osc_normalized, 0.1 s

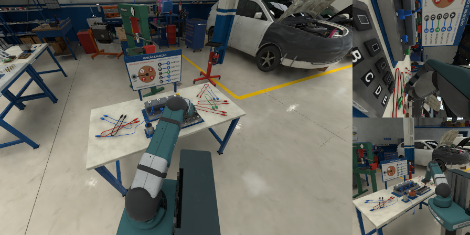R -148 -739 905, -58 -41 -70, 40 -90 20, 0, tips 15 38 123, 18 49 125, 6 44 69. Base. Head -85 45. Camera -53 92 1628, 6 -71 -71, -100 -9 0

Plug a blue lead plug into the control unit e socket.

[0.064, -0.074, 0.128, 0.083, 0.007, 0.042, 1.00, 0.000, 0.000, 0.000, 0.000, 0.000, 0.000, 0.000, 0.000, 0.000, 0.000, 0.000, 0.000, 0.000, 0.000]
